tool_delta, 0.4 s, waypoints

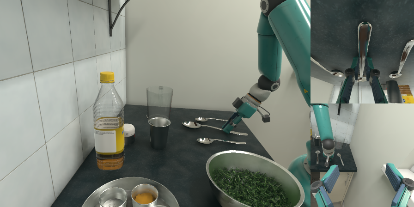R 752 41 755, -90 7 43, 38 -37 85, 96. L 308 353 726, -49 87 9, -18 0 -98, 13. Camera 1213, 1 33 94, 100 -3 0

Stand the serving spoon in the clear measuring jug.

R500500500 L407485443506507449487
